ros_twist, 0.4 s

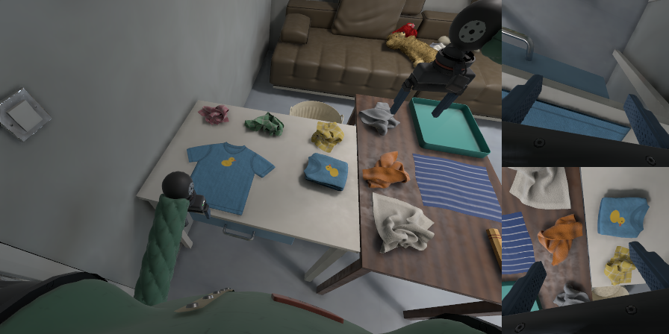R 653 -395 1170, 0 0 -100, 2 100 0, 100. L 454 248 804, 4 0 -100, 2 100 0, 98. Base. Head 6 53. Camera 131 2 1562, 59 6 -80, 10 -100 0

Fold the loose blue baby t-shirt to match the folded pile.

right_twist: {linear: {x: 0.053, y: 0.186, z: -0.099}, angular: {x: 0.00, y: 0.00, z: -0.02}}
right_gripper: {position: 0.091}
left_twist: {linear: {x: 0.021, y: 0.012, z: 0.010}, angular: {x: -0.01, y: -0.05, z: -0.03}}
left_gripper: {position: 0.095}
cmd_vel: {linear: {x: 0.000, y: 0.000}, angular: {z: 0.000}}
head: {pan: 0.00, tilt: 0.00}
